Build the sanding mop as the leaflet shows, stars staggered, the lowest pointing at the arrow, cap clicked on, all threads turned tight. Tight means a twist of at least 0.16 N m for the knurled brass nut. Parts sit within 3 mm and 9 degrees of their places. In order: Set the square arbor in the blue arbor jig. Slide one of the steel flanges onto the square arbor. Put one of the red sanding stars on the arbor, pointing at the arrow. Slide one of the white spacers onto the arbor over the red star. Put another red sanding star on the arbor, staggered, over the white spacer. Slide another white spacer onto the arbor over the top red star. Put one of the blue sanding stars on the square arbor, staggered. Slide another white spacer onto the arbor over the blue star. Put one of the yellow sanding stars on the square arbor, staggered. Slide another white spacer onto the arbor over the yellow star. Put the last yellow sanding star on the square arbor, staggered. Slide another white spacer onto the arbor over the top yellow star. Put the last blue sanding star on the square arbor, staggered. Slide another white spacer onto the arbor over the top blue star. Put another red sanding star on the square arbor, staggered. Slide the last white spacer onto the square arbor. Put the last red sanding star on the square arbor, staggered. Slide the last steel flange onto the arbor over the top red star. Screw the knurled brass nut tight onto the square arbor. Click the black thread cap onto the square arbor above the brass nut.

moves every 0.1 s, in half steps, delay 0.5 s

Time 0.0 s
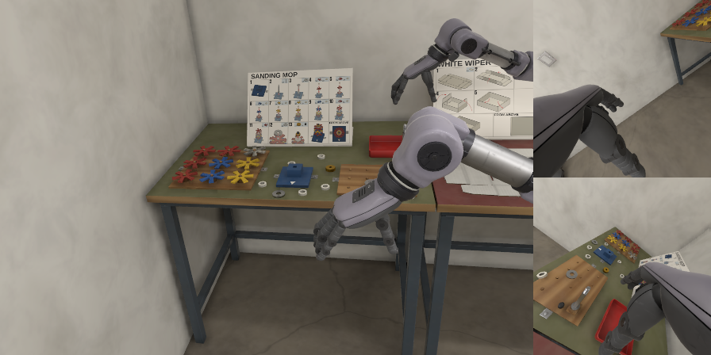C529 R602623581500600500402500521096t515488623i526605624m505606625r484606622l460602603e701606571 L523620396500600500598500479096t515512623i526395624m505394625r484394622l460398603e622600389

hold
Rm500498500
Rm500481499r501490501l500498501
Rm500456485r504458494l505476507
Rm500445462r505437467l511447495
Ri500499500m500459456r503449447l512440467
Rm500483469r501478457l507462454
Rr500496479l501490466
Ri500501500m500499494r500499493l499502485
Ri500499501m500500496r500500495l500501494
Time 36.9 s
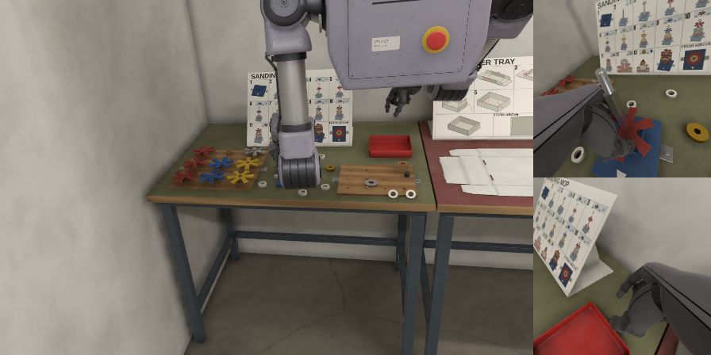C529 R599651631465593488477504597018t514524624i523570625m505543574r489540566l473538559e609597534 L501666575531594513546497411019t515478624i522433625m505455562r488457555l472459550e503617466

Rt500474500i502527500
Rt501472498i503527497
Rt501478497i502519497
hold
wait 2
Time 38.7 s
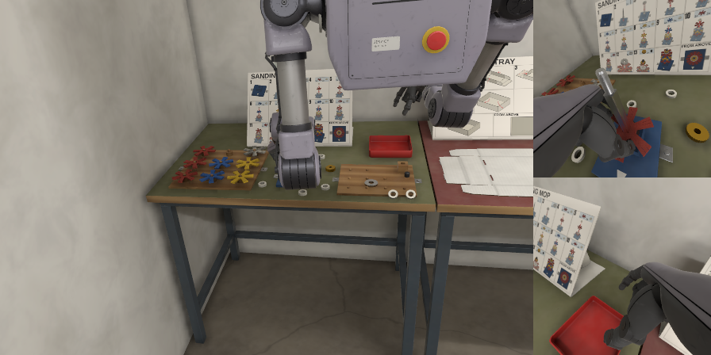C529 R603643616460591497501504600046t515505623i524588625m505543574r489540566l473538559e605609516 L501666575531594513546497411021t515480624i522431625m505455562r488457555l472459550e503617466

Rt500503500i500497500 L475488493i500503500
Rt500504500i500498499 Lt500496500m500499502l500500501
Rt500501500i500498500 Li500502500l500500501
Ri500499500
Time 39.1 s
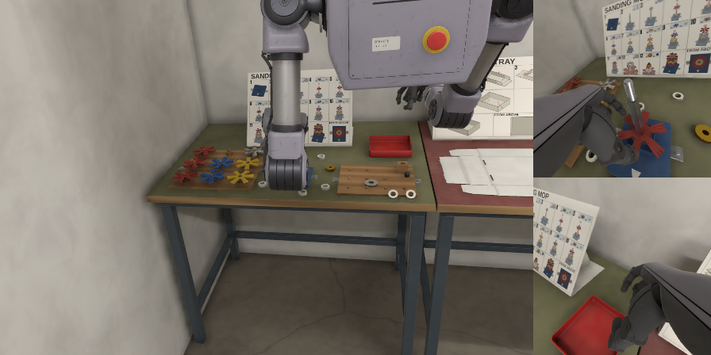C529 R603642616459591496501504600026t515518609i523575610m505543574r489540566l473538559e605609516 L494661573531594513546497411040t515492624i524416625m505457569r489460562l473462556e496616464

Rt500499500 B500500501
Rt500501500 B499500507
Rt500501500 B497501518
B496502532
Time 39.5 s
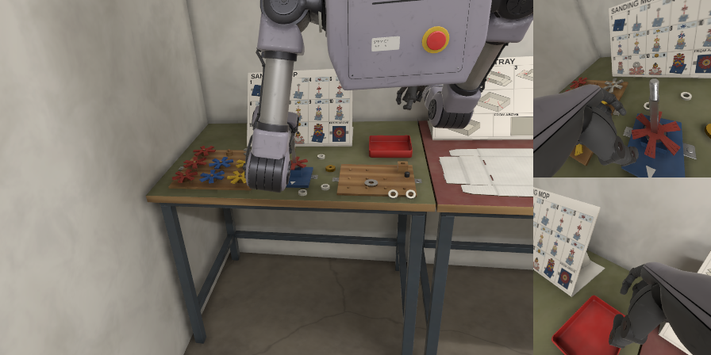C529 R603642616459591496501504600020t515522608i523571609m505543574r489540566l473538559e605609516 L490659571531594513546497411037t515489624i524418625m505456574r489460566l473463559e486614461

B494503545
B492503555
B491503565
B490504573
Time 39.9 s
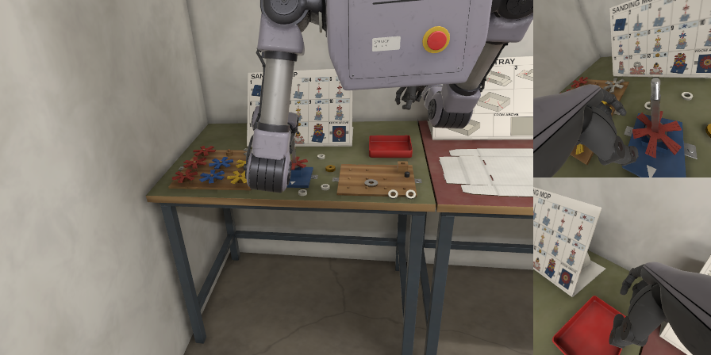C529 R601642617459591496499504600020t515522608i523571610m505543574r489540566l473538559e605609516 L489659571531594513547497412037t515489624i524418625m505456574r489460566l473463559e486614461

B489504579
B489504581
B489504579
L502502500 B489504576
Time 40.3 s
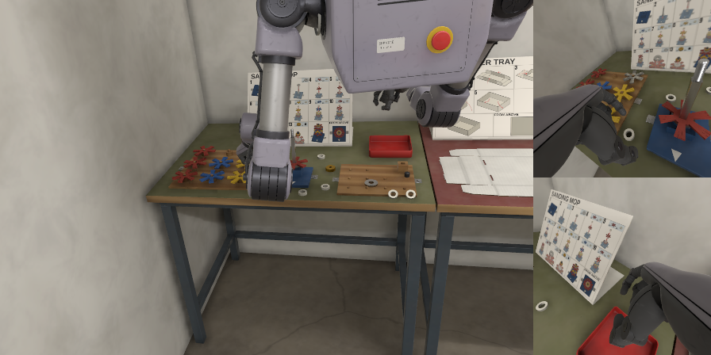C529 R580642619460591491486504599020t515522608i523571610m505543574r489540566l473538559e599609519 L475659558529594517559497419037t515489624i524418625m505456574r489460566l473463559e486614450

B490504573
B491504568
B492503558
B493503547
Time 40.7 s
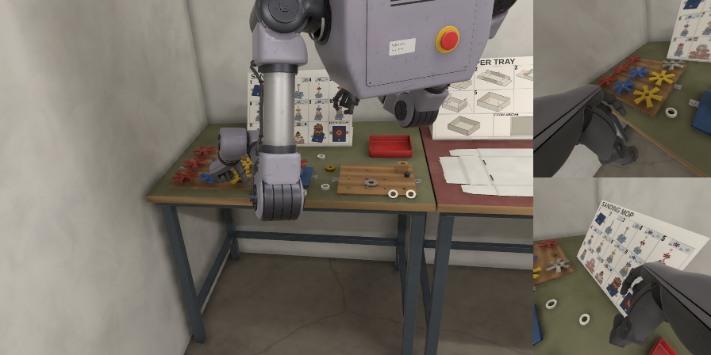C529 R545642615464591482464504593020t515522608i523571610m505543574r489540566l473538559e585609523 L455659533525594523575497434037t515489624i524418625m505456574r489460566l473463559e491613431

B496502533
B498501520
hold
hold
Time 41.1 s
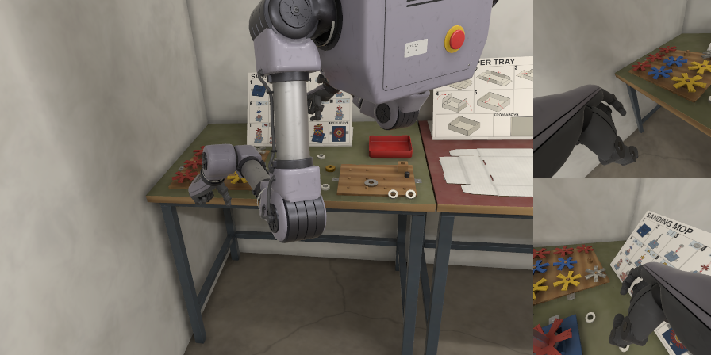C529 R514642606468591475446504584020t515522608i523571610m505543574r489540566l473538559e572609523 L443659507519594528587497451037t515489624i524418625m505456574r489460566l473463559e499613414

hold
hold
hold
hold
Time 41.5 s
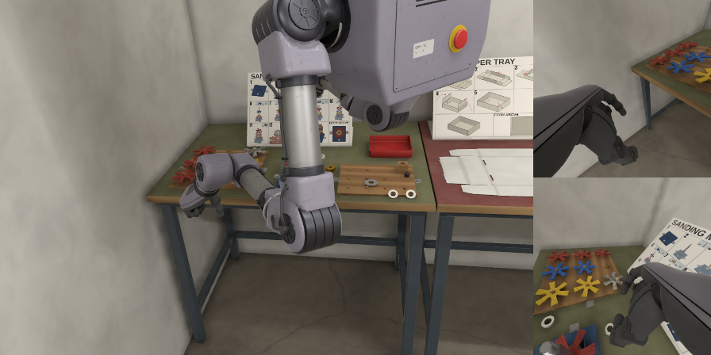C529 R502642600470591472439504579020t515522608i523571610m505543574r489540566l473538559e566609522 L440659495517594529591497458037t515489624i524418625m505456574r489460566l473463559e504613406

R498518499
R496538499
R495566496500498500500
R495586496
R495602496
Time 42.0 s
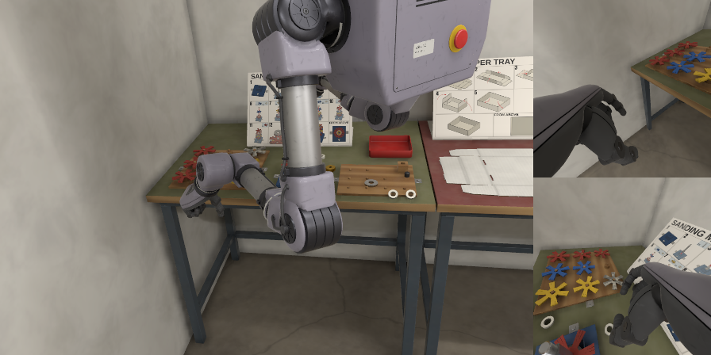C529 R502642600470591472439504579020t515522608i523571610m505543574r489540566l473538559e566609522 L440659496517594529591497458037t515489624i524418625m505456574r489460566l473463559e504614406

R493602495500500500500
R494592498
R496578499
R498562499502500501500
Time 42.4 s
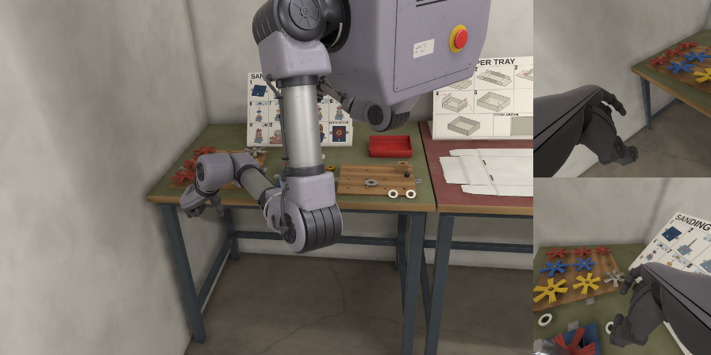C529 R502649600470591472439504579020t515522608i523571610m505543574r489540566l473538559e566610522 L440659496517594529591497458037t515489624i524418625m505456574r489460566l473463559e504614406

R498552499
R500538500
R500526500
hold
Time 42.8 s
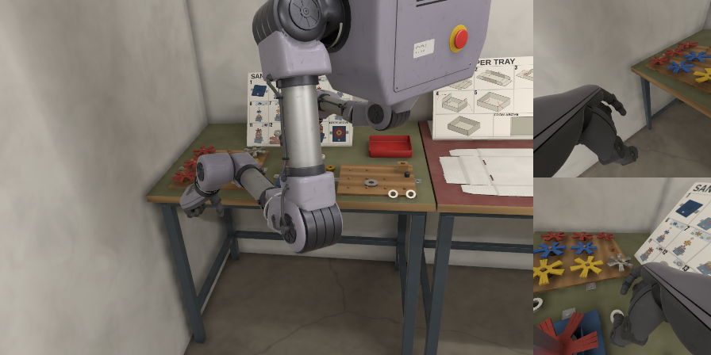C529 R501670599471591471438505578020t515522608i523571610m505543574r489540566l473538559e567609524 L440659496517594529591497458037t515489624i524418625m505456574r489460566l473463559e505614406

R500504500
hold
hold
Rt500503500i500496500
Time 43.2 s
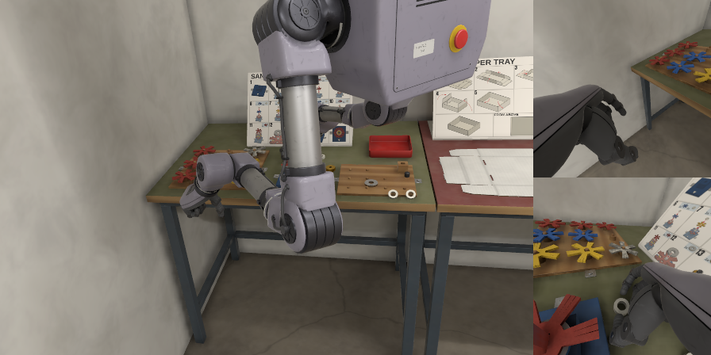C529 R500681599470591471438504578020t515522608i523571610m505543574r489540566l473538559e566607528 L440659496517594529591497458037t515489624i524418625m505456574r489460566l473463559e505614406

Rt500504500i500495500
Ri500495500
Rt500503500i500495500
Ri500495500
Rt499500500i500498499
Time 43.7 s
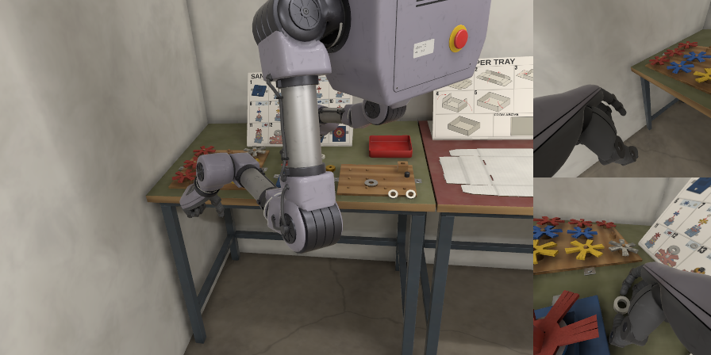C529 R500682599470591472438504579020t516522608i523570610m505543574r489540566l473538559e566607528 L440659496517594529591497458037t515489624i524418625m505456574r489460566l473463559e505614406

Rt500505498i499494496m500500498r500500498l500500498
Rt501510496i499490494m500500497r500500497
R500492500i499491496m500500497l500500497
R500476500t501507499i499493498m500500497r500500497
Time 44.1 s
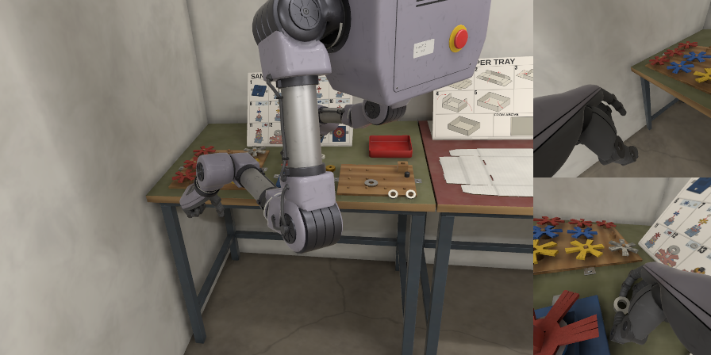C529 R500682599470591472438504579014t516525608i522565610m505543574r489540566l473538559e566607528 L440659496517594529591497458037t515489624i524418625m505456574r489460566l473463559e504614406

R503454497500494500500t501505499i499494498m500500497r500500497l500500498
R511434487500486500500m500500497l500500498
R519414479500476500500m500500497r500500497l500500498
R526402471500470500500t502507498i499492497m500500497l500501498
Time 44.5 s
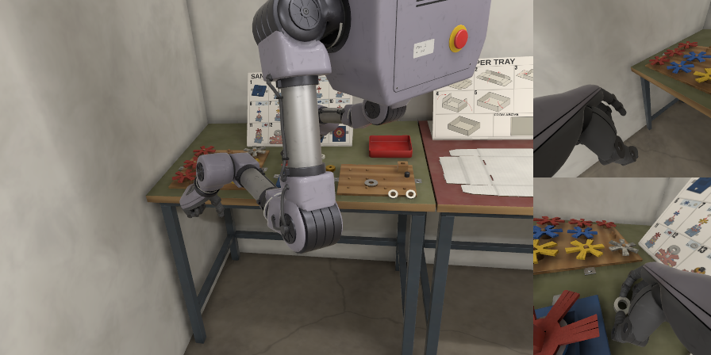C529 R500682599470591472438504579012t515527607i522563609m505543572r489540563l473538558e566607528 L440659496517594529591497458037t515489624i524418625m505456574r489460566l473463559e504614406

R529394468498464499500t502508498i499491496m500500497r500501497l500501498
R531390465498462499500t502510497i499490495m500500497l500501498
R529388464498460499500t502511496i499489494m500501498l500501498
R523390462497460501500t503512495i499488493m500501498r500501499
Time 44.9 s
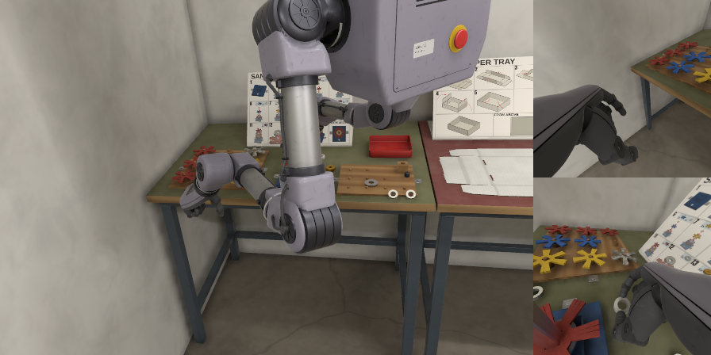C529 R502672597472591471433504575011t515527608i522563609m505544568r489540560l473538555e567609525 L440659496517594529591497458037t515489624i524418625m505456574r489460566l473463559e504614406

R507404458497456501500m500501499l500501499
R486420452498452499500t503514495i499486493r500501499l500501499
R467446451498454499500r500501499
R454474457496460499500
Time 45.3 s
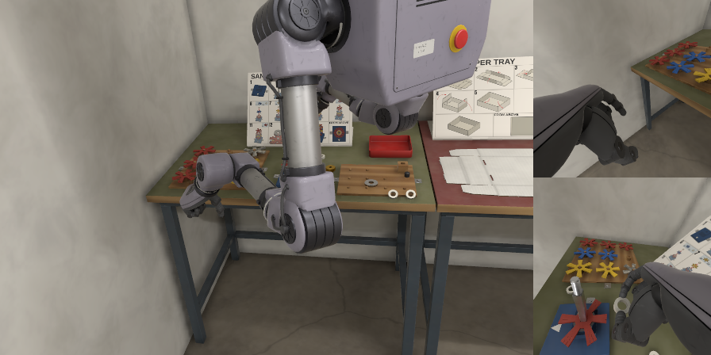C529 R508650590480592465418504556011t515527608i522563610m505544564r488541557l473539552e572612522 L440659496517594529591497458037t515489624i524418625m505456574r489460566l473463559e504614406

R460502470496472499500
R472522483498482499500t504512496i499488494
R488528491t504507498i499491496
Rt504506498i500493496
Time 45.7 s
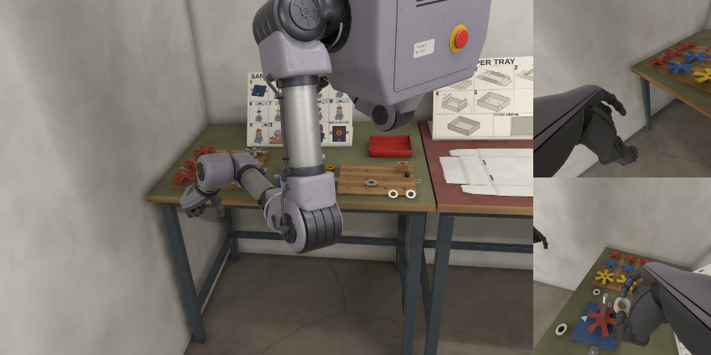C529 R509632581492592461404504529011t514527608i522563610m505545563r488542556l472540551e570610524 L440659496517594529591497458037t515489624i524418625m505456574r489460566l473463559e504614406

hold
hold
hold
R500506500
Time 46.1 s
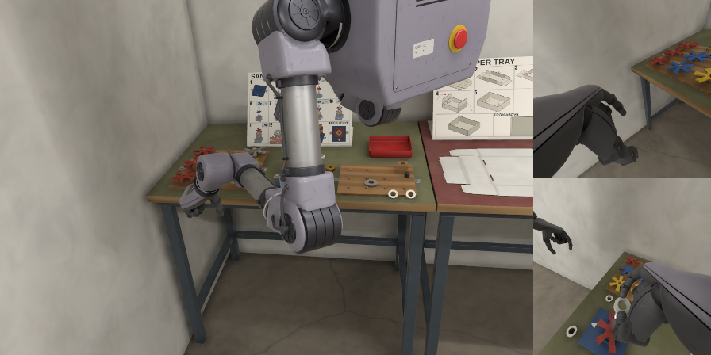C529 R502634576500591459401505512011t514527608i522563610m505545563r488543555l472540551e561606525 L440659496517594529591497458037t515489624i524418625m505456574r489460566l473463559e505614406

R502512501
R502522501
R502530501
R501536498
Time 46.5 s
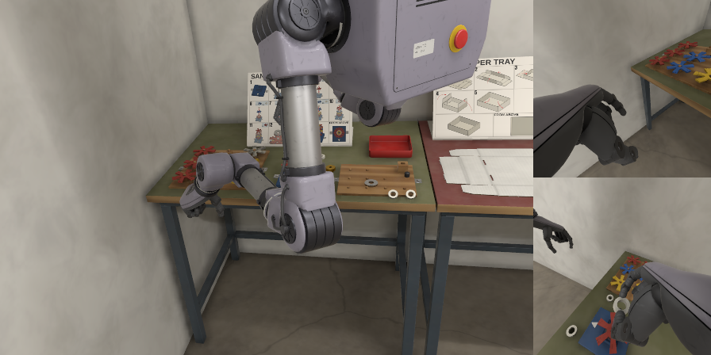C529 R502635575499591459401505512012t516527608i522563610m505545563r488543555l472540551e561607524 L440659496517594529591497458037t515489624i524418625m505456574r489460566l473463559e505614406

R500538500
R500534500
R500534500
R500552500502500501500
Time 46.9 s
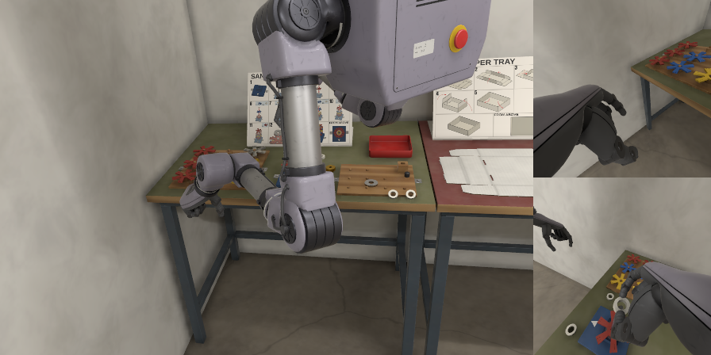C529 R502638575499591459401505512012t516527608i522563610m505545563r488543555l472540551e561607524 L440659496517594529591497458037t515489624i524418625m505456574r489460566l473463559e504614406

R500576500
R501592498t501507498i499492496
R500588500t501509498i499490496
R500564500t501510497i499489495
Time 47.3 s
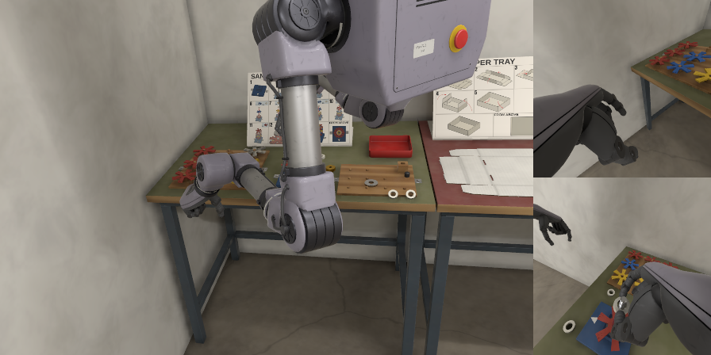C529 R502645575499591459401505512012t516527608i522563610m505545563r488543555l472540551e563608524 L440659496517594529591497458037t515489624i524418625m505456574r489460566l473463559e504614406

R500532500t502512496i499488494
R499512502t503513495i499487493
Rt503509497i499491495
Rt503507498i500493497
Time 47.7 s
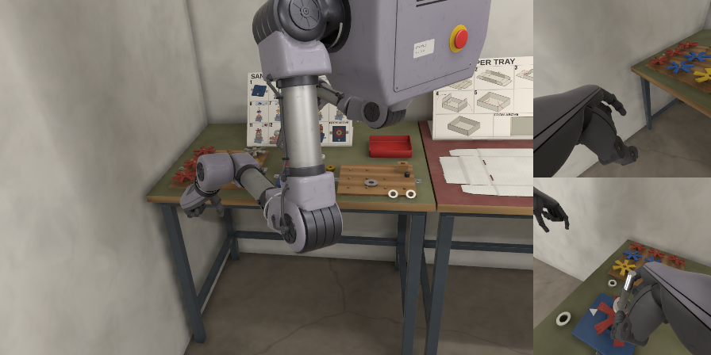C529 R502661575499591459401505512012t516527608i522563610m505545563r488543555l472540551e564608524 L440659496517594529591497458037t515489624i524418625m505456574r489460566l473463559e505614406

hold
Rt502505498i500495497
Rt500502499i500498499
R500498500t499500500i500500499
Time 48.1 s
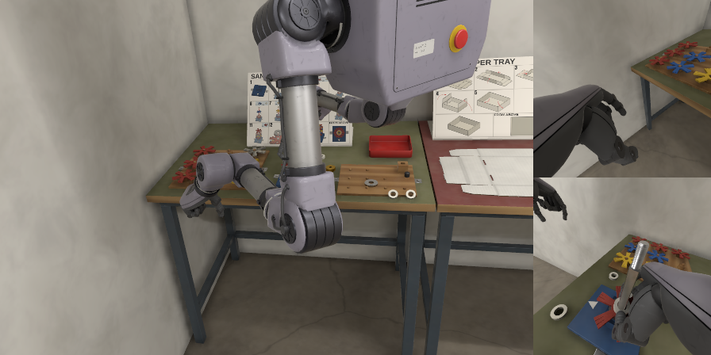C529 R502668575499591459401504512011t515527608i522562610m505545563r488543555l472540551e564608526 L440659496517594529591497458037t515489624i524418625m505456574r489460566l473463559e505614406

Rt499499500i500501500
R500496500
R500488504t500498500i500501500
R499478513t500497500i500503500
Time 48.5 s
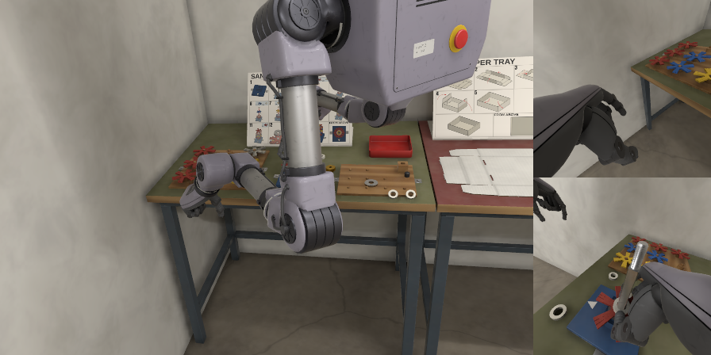C529 R502667575499591460401504512012t516527608i522563610m505545563r488543555l472540551e564608526 L440659496517594529591497458037t515489624i524418625m505456574r489460566l473463559e504614406

R498472538t501493499i501508499m500499503r500499503l500499502
R501472558t501496500i501506500m500499507r500499505l500499504
R520476555t500499500m500498507r500499506l500499505
R542484529t500502500m500500506r500499506l500499505
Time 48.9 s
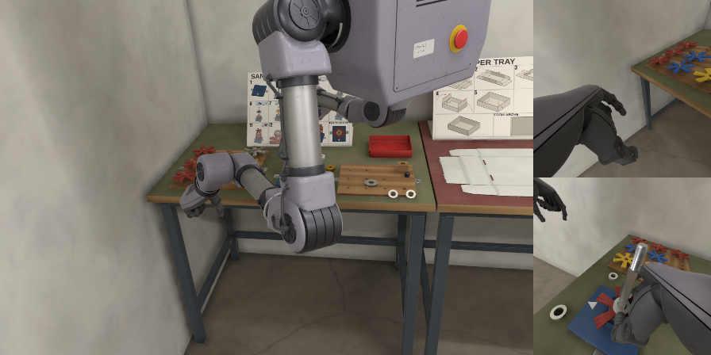C529 R502667575499591460401504512014t515525609i522564610m505545563r488543555l472540551e564608525 L440659496517594529591497458037t515489624i524418625m505456574r489460566l473463559e504614406

R572496495m500500505r500499505l500499504
R590500477i500500499r500499504l500499503
R585502473l500499502
R564500477
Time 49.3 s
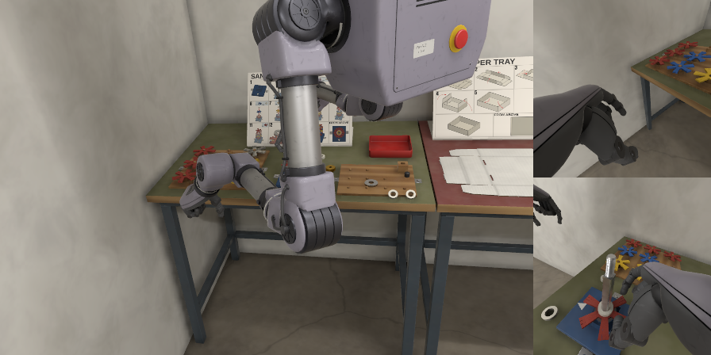C529 R502661584499591460401504512023t515520608i523571610m505544568r488542559l473539553e564605531 L440659496517594529591497458037t515489624i524418625m505456574r489460566l473463559e504614406

R532500489
hold
hold
hold
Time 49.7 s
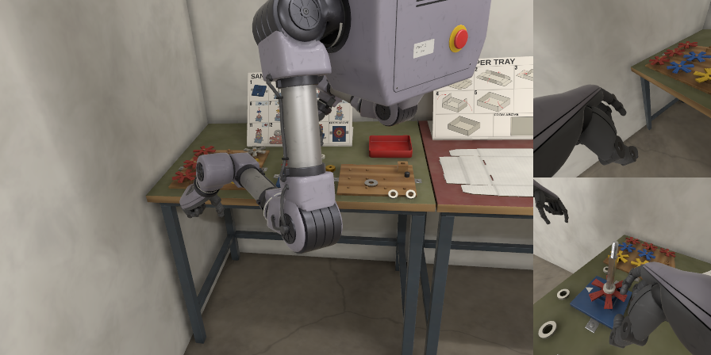C529 R517660583499592460401504512021t515521608i523571610m505543574r489540565l473538558e574609531 L440659496517594529591497458037t515489624i524418625m505456574r489460566l473463559e504614406

B500500499
B504498492
R500500500 B510494479
B518489464
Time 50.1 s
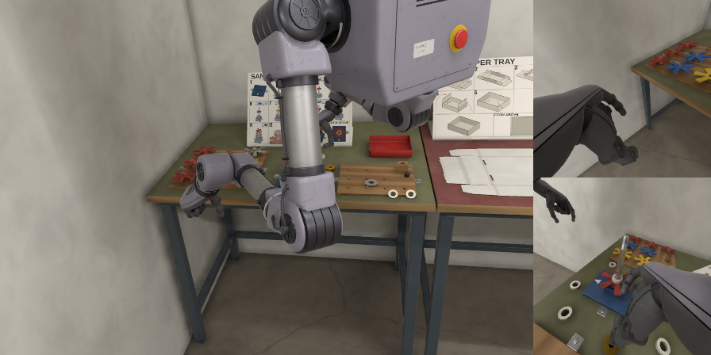C529 R523660581499592460401504512021t515522608i523571609m505543574r489540566l473537559e581612527 L440659496517594529591497458037t515489624i524418625m505456574r489460566l473463559e504614406

B524485450
B530481437
B534478430
B536476424
B536476423
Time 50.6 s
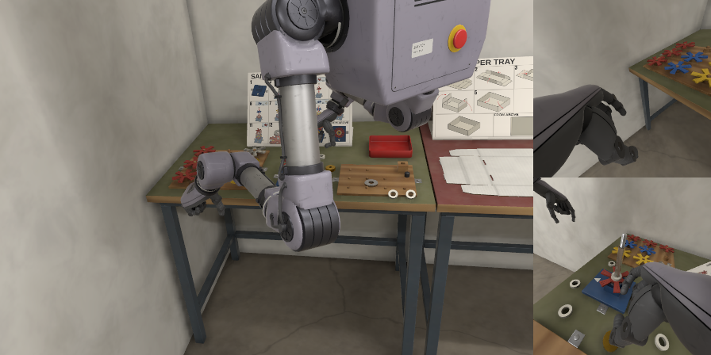C529 R526660583498591459401504514021t515522608i523571609m505543574r489540566l473537559e583612528 L441659499517594528590497456037t515489624i524418625m505456574r489460566l473463559e503614409

B535477425
B533479430
B529481439
B524485450
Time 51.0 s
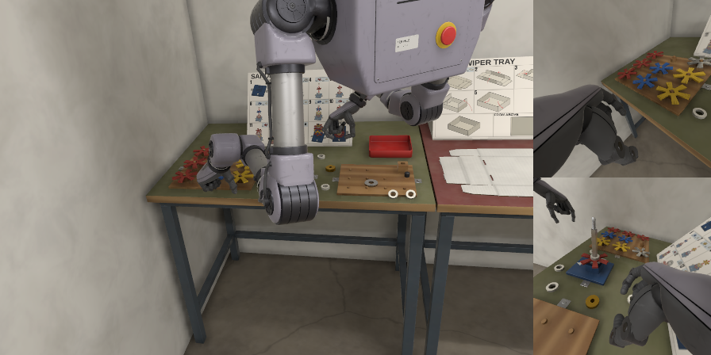C529 R548660600491591460405504530021t515522608i523571609m505543574r489540566l473537559e595612536 L450659532522594525581497442037t515489624i524418625m505456574r489460566l473463559e496614432

B518489464
B510494479
hold
hold
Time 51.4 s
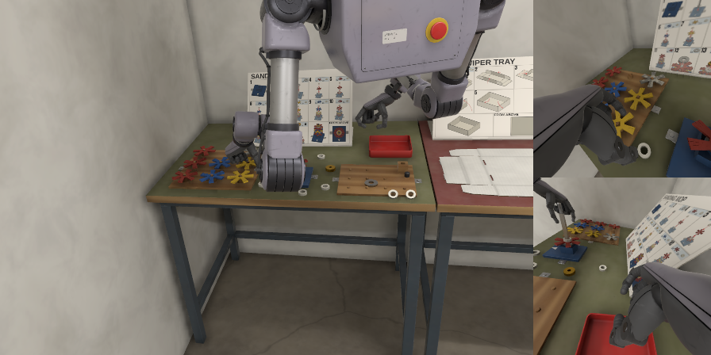C529 R579660616483591463413504550021t515522608i523571609m505543574r489540566l473537559e611612543 L469659570527594520567497426037t515489624i524418625m505456574r489460566l473463559e493614463

hold
hold
hold
hold
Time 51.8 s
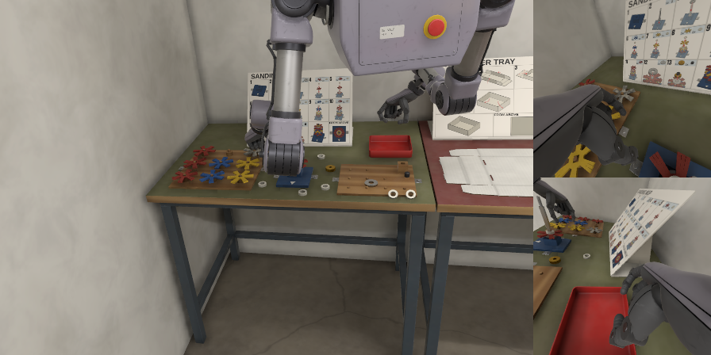C529 R597660622479592466420504559021t515522608i523571609m505543574r489540566l473537559e621612546 L483659589529594517558497419037t515489624i524418625m505456574r489460566l473463559e494614479

hold
L479500505500498500500
L451502514500496498500
L415502523502494498500
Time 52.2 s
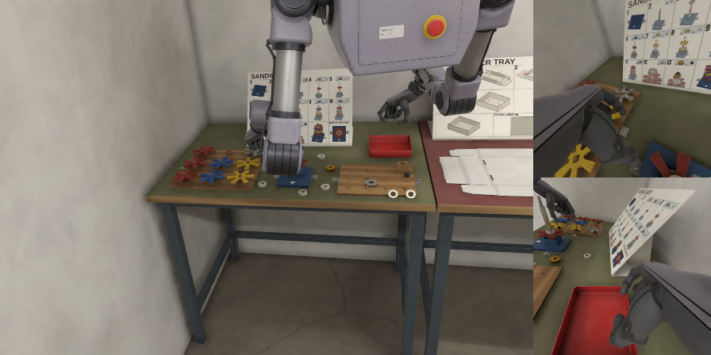C529 R597660621479591465420504559021t515522608i523571609m505543574r489540566l473537559e620612545 L482659588529594517558497419037t515489624i524418625m505456574r489460566l473463559e494614478

L387502529502492498500
L370502534502490498500
L366504535502490498500
L366504535504490497500
